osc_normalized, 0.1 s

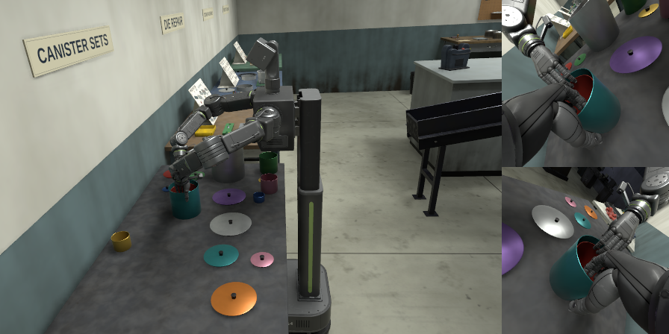R 480 40 126, 2 1 -100, -26 97 0, 51, tips 12 6 105, 18 66 105, 3 72 105, -10 73 102, -26 67 93. L 440 183 126, 3 1 -100, -26 97 1, 50, tips 13 -7 104, 17 -66 105, 3 -73 105, -11 -73 102, -25 -66 93. Base. Camera 6 1602 908, 9 -91 -41, -100 -8 -5

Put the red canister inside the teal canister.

[0.006, 0.002, 0.009, 0.000, 0.000, 0.000, -0.30, 0.000, 0.000, 0.000, -0.001, 0.010, 0.000, 0.000, 0.000, 0.000, 0.000, 0.000, 0.000, 0.006, 0.022, -0.003, 0.004, 0.001, 0.008, 0.000, 0.000, 0.000, -0.28, 0.000, 0.000, 0.000, 0.000, -0.010, 0.000, 0.000, 0.000, 0.000, 0.000, 0.000, 0.000, 0.012, -0.020, -0.003, 0.000, 0.000, 0.000]
